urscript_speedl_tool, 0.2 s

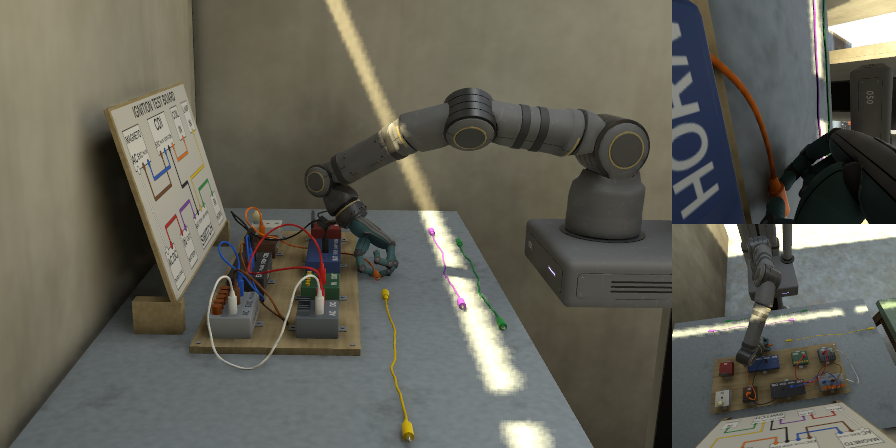R 83 467 1374, -1 82 -57, 99 10 13, 3, tips 15 27 90, 16 48 92, 6 37 55. Base. Camera 470, 0 26 97, 100 -1 0

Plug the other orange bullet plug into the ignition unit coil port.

speedl(in_tool([-0.007, -0.002, -0.010, 0.00, 0.00, 0.00]), a=5)
rq_move(254)
set_thumb([0.000, 0.000, 0.000])
set_index([0.000, 0.000, 0.000])
set_middle([0.000, 0.000, 0.000])
set_base([0.000, 0.000, 0.00])
